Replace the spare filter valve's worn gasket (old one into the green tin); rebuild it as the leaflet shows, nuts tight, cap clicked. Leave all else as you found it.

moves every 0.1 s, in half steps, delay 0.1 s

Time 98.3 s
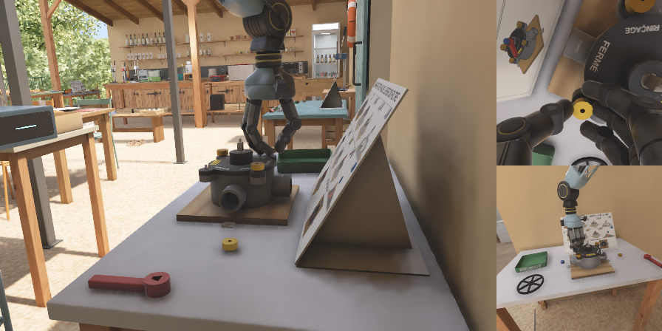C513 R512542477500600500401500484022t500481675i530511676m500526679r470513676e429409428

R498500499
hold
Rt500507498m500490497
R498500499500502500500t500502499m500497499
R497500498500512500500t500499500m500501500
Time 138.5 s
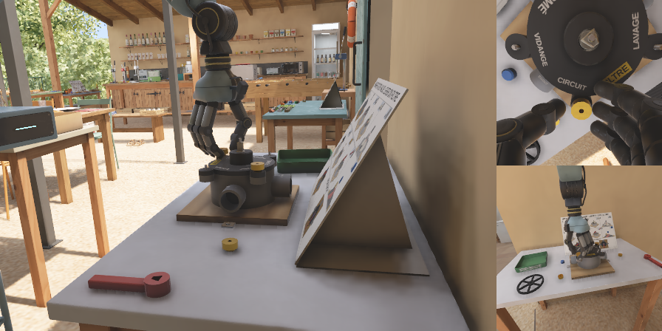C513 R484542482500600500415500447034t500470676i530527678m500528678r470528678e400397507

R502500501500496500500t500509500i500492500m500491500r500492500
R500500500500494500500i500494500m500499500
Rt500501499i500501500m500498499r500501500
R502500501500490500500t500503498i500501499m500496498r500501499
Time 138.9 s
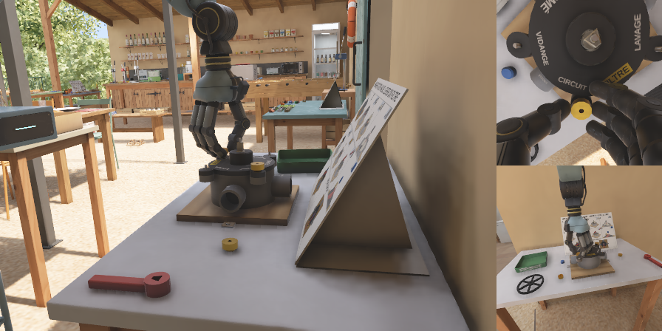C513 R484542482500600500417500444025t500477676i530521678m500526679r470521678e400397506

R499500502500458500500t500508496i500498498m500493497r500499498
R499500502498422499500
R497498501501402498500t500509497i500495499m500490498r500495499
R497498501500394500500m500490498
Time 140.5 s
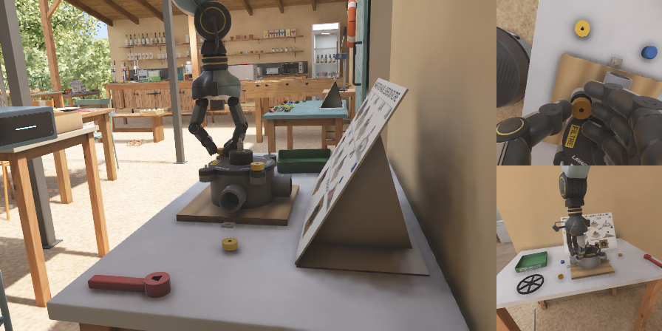C513 R482542482500600500600500507022t500480675i530514676m500525679r470515676e405387472

R502500497500394500500
R502500497499392502500
R502500497500392500500
R504500498500394500500
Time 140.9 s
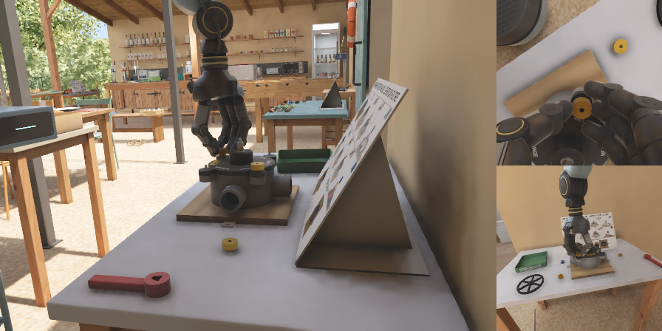C513 R483542481500600500568500573022t500480675i530514676m500525679r470515676e407387464

R504500498500394500500
R504502498497392501500
R503502499500392500500
R503500499500394500500
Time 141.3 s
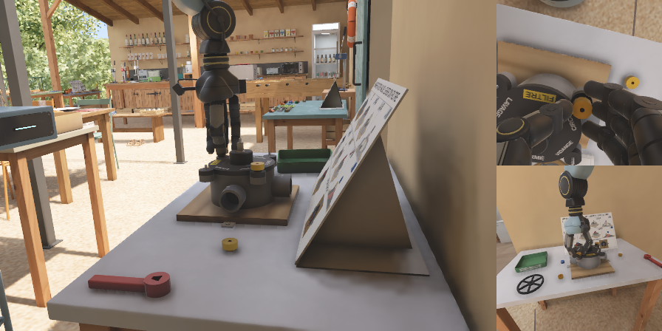C513 R483542481500600500499500600022t500480675i530514676m500525679r470515676e409388454

R504500500500394500500
R503502502498394499500t500510496i500499500m500485495r500499500
R503502502498394499500e515512460
R502500501500392500500
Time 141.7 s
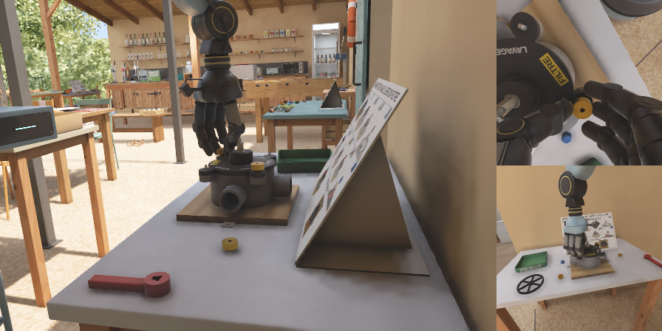C513 R484542481500600500432500573022t500480675i530514676m500526679r470515676e412390444

R501500503499392502500
R501502503500394500500
R501500503498394499500
R499500502500420500500
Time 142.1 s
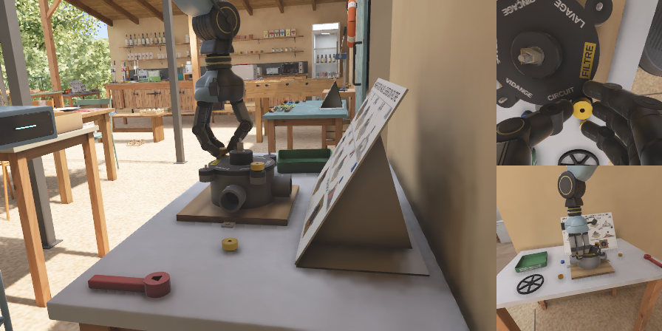C513 R484542482500600500400500506022t500481675i530513676m500525679r470514676e415393434

R500502500500460500500
hold
hold
Rt500509497m500486496
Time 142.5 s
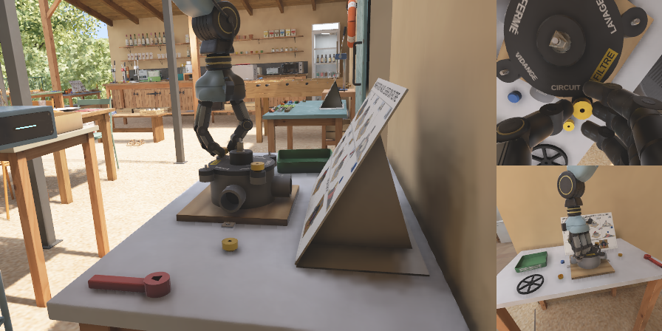C513 R484542482500600500402500479022t500481675i530513676m500525679r470514676e416395430

R498500499t500505498m500493498
R497500498500510500500t500499500m500499500
R497502498500546500500i500501500m500501500r500501500e491488527
R499502497500582500500
R499500497500604500500t500500499i500502500m500502500r500502500
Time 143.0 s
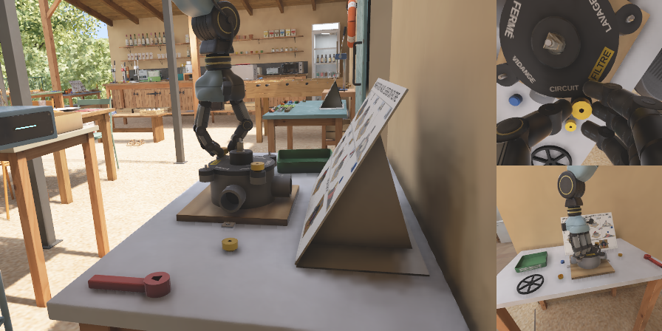C513 R484542482500600500400500491024t500478675i530513676m500526679r470514676e416394431

R499498497501608498500t500499500i500503500m500502500r500503500
R498498496500608500500t500495500i500507501m500505500r500507501
R498498499500608500500t500492500i500510501m500503499r500509501
R498500499500608500500t500494501i500510502m500501499r500509502
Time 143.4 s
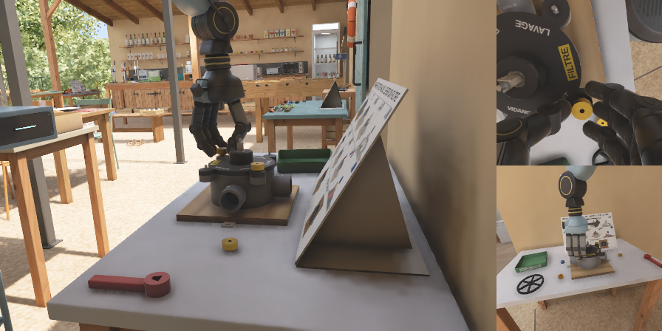C513 R484542481500600500420500560029t500477675i530517676m500529679r470518676e413391441

R498500499500606500500m500498499
R497498501500606500500t500498501i500504501m500497500r500504501
R498500499500606500500e487490553
R497498501500606500500m500499500
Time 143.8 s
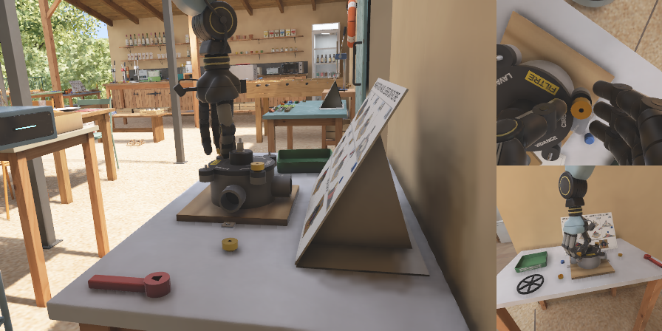C513 R484542481500600500483500599035t500471676i530526678m500529678r470526678e411388450

R497498501500606500500i500501500
R497500501500606500500
R497502501500606500500
R497500501500606500500
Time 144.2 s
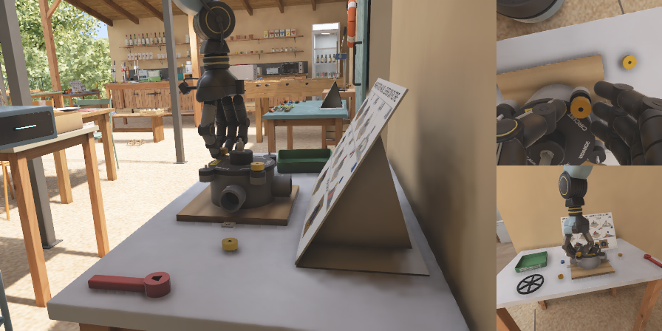C513 R483542481500600500555500583034t500470676i530527678m500528678r470527678e408387460

R499500502500608500500
R499500502500608500500
R499500502500606500500
R499500502500606500500e487504550
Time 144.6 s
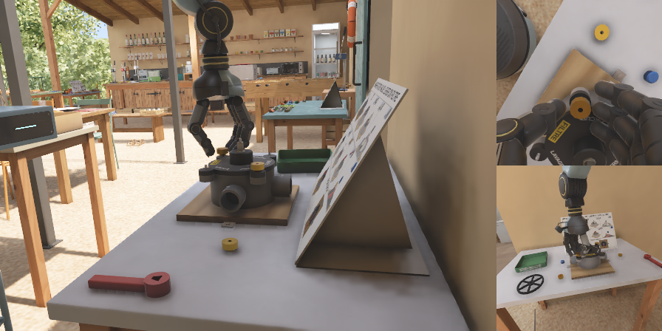C513 R483542481500600500597500523034t500470676i530528678m500528678r470527678e406387469

R499500502500606500500
R501500503500606500500
R502498501500606500500
R502500501501606498500
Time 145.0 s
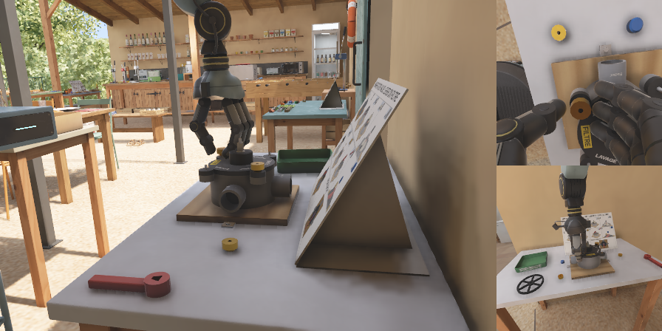C513 R483542482499600500587500450034t500470676i530528678m500528678r470527678e404388479

R501500503501606498500
R502500501500606500500e491514555
R502500501500606500500
R502500501500606500500
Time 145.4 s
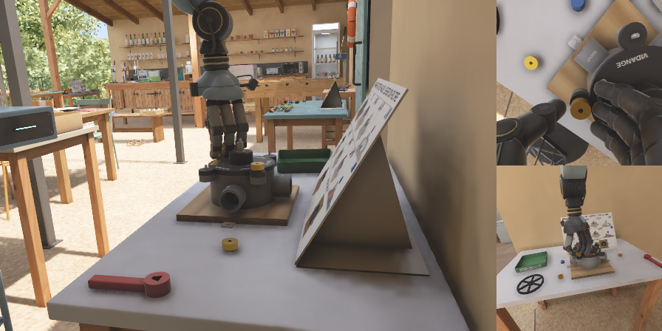C513 R483542482500600500529500404034t500470676i530528678m500528678r470527678e402390488

R501500498500608500500
R502500497500608500500
R502500501500606500500
R503500499500606500500
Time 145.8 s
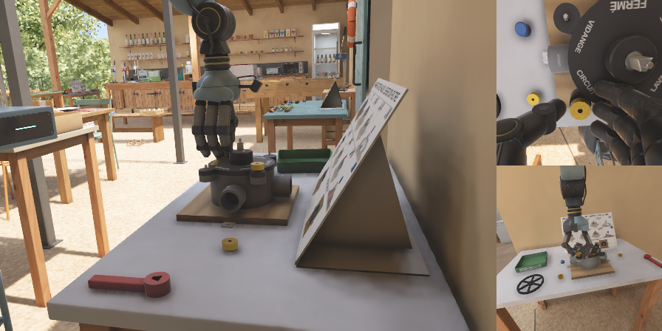C513 R484542482500600500455500410034t500470676i530528678m500528678r470527678e401393499

R501500498500580500500
R501500498500540500500
hold
hold
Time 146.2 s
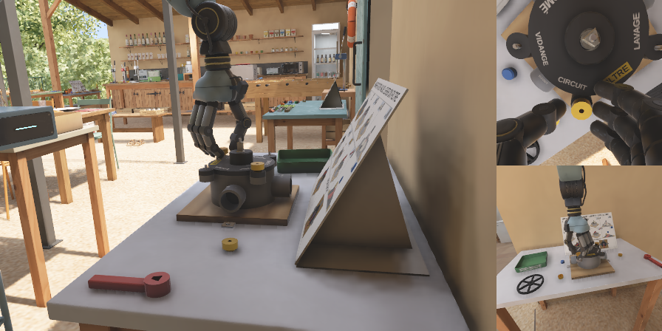C513 R484542482500600500415500447034t500470676i530528678m500528678r470527678e400397506

hold
R499500502500498500500t500502500i500498500m500497500r500498500
R502500501500496500500t500506500i500495500m500493500r500495500
R502500501500496500500t500509500i500491500m500490500r500491500
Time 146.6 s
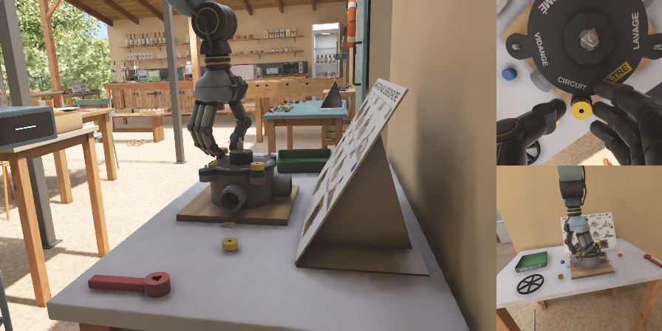C513 R484542482500600500415500447032t500471676i530527678m500527678r470527678e400397506

R500500500500496500500t500505500i500490500m500499499r500494500e500502504
R500500500500496500500t500505500i500495500r500495500
R502500501500488500500t500501500i500501500m500496499r500500499
R500500500500458500500t500506498i500500499m500492499r500498499
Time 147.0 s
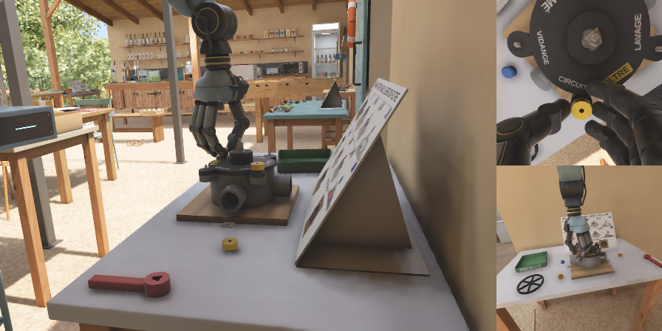C513 R484542482500600500417500444025t500478676i530518678m500526678r470519678e400397507

R497498501500424500500t500510496i500497498m500489498r500496498
R499500502500402500500t500513495i500494498m500488497r500495499
R499500502500394500500
R497498501500392500500r500497499
